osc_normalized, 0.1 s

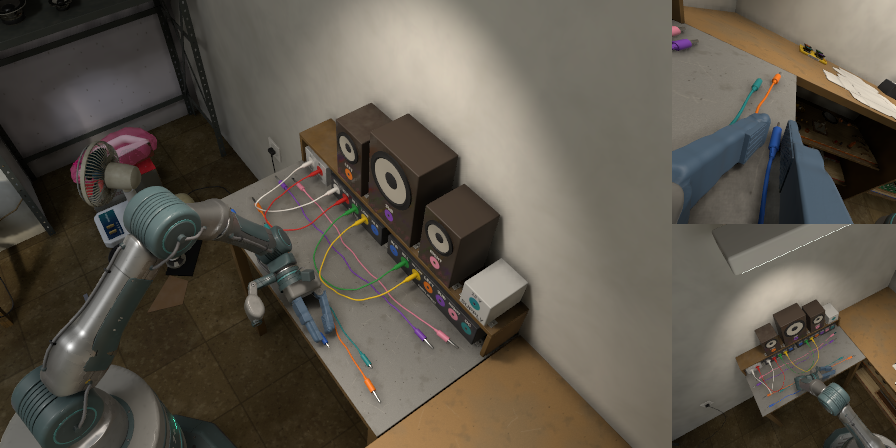R 559 59 20, 21 -91 -36, -95 -27 14, 18. Base. Camera 456 -517 1167, 16 60 -78, 95 -30 -3

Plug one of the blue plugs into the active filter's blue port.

[0.004, 0.000, -0.002, -0.005, 0.006, 0.009, 1.00, 0.000, 0.000, 0.000]
